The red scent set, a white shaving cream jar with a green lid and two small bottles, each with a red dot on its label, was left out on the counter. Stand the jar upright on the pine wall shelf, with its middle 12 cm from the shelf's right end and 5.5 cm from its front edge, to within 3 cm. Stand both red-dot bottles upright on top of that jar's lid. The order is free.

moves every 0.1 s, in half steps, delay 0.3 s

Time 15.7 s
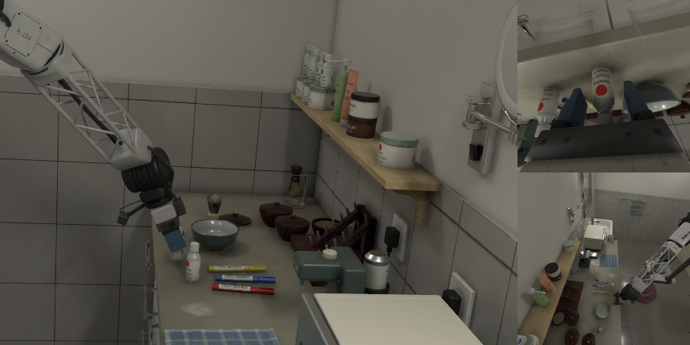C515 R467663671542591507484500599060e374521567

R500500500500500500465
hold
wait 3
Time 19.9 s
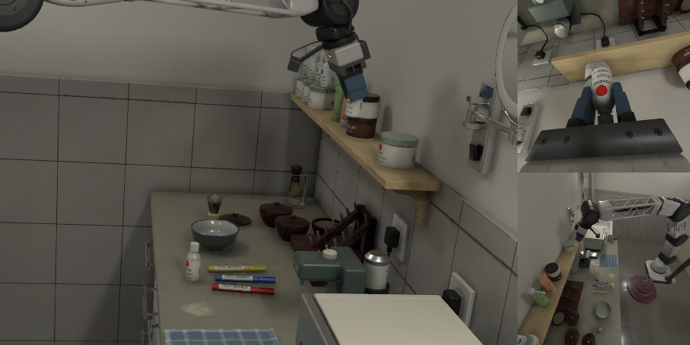C515 R561557625541591506484500599030e405516545

R567510497
R555514499
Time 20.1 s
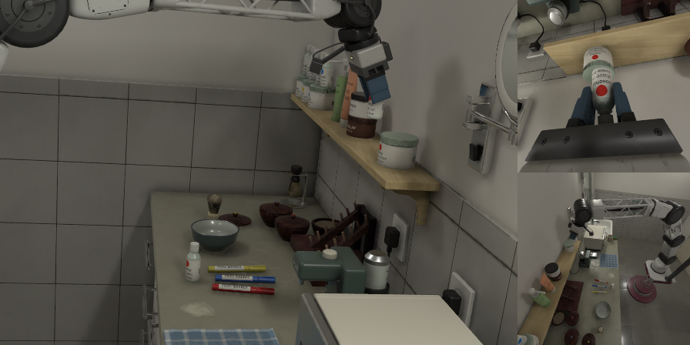C515 R571558624541591506484500599030e413522547

R538514501
R524514502
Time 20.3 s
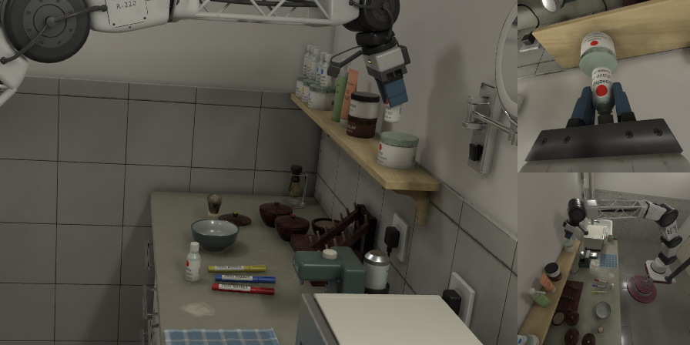C515 R579559624541591506484500599030e420527549

R514508502
R506506501
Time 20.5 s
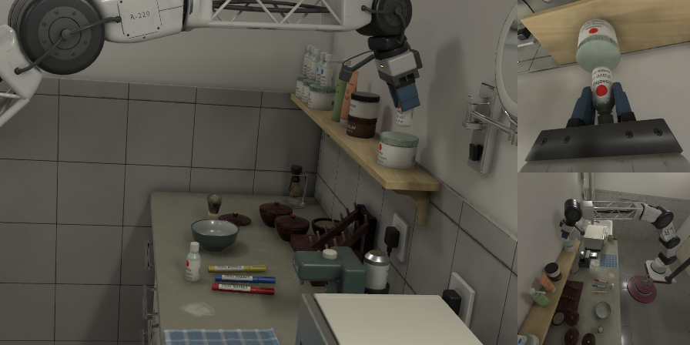C515 R583560624541591506484500599030e422529550

hold
hold
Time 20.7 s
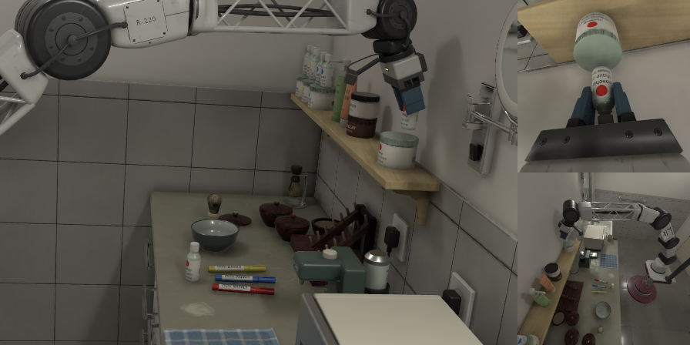C515 R585562624542591506484500599030e425531551

hold
R500502500
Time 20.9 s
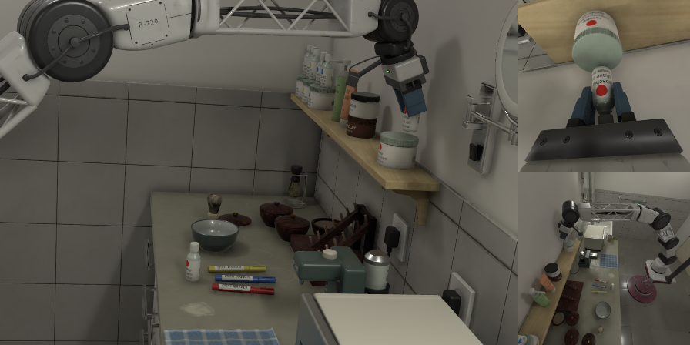C515 R585562624542591506484500599030e425531551

R500506500
R500508500
R498508500
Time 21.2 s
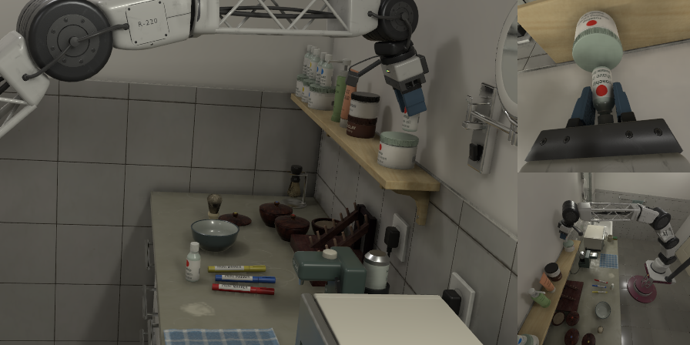C515 R585562624542591506484500599030e425531551

R498508498502500500500
R500510498
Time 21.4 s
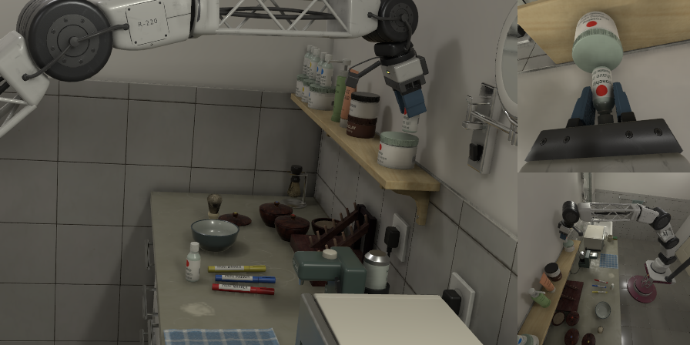C515 R585563624542591506484500599030e425531551

R500510500
R500508500
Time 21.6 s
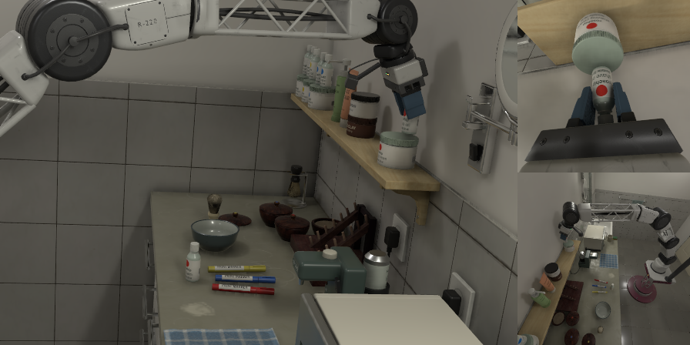C515 R585564624542591507484500599030e425531550

R500500500
hold
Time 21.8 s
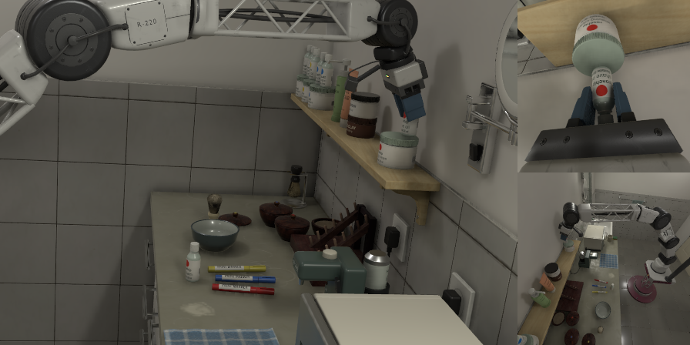C515 R585565624542591507484500599030e425531550

hold
hold
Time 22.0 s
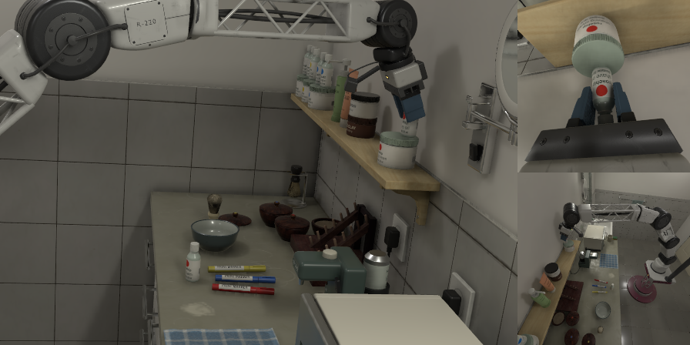C515 R585565624542591507484500599030e425531550

hold
hold
R500500500500500500530
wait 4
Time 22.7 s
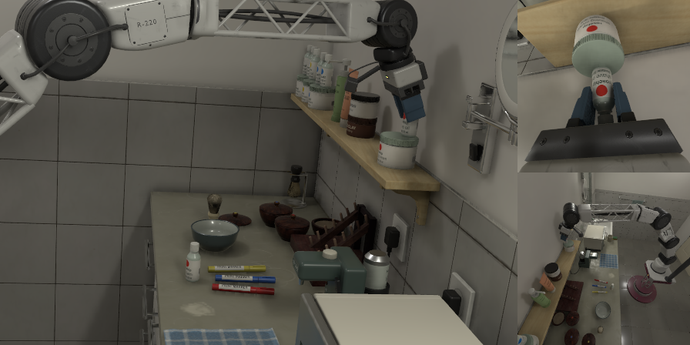C515 R585565624542591507484500599030e425531550

hold
hold
